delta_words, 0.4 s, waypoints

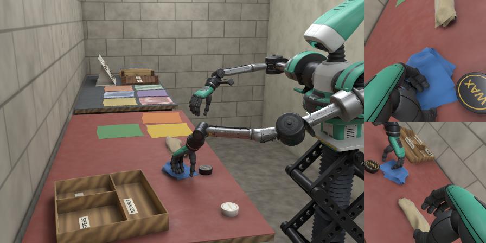R 95 455 1722, -13 98 -12, -69 -18 -70, 40, tips 15 19 124, 21 74 125, 4 75 125, -12 75 121, -28 77 109. L 18 621 1392, 4 100 -5, 70 -7 -71, 40, tips 15 -19 125, 21 -74 125, 4 -74 125, -13 -75 121, -28 -77 109. Base. Camera 641, 0 28 96, 100 0 0

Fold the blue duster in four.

R left 1 down 1 open 1t500500500i500501500m500500500r500500500l500500500 L near 20 tipaway 0 open 1t500499500i500500501m500500500r500500501l500500500 B500500500
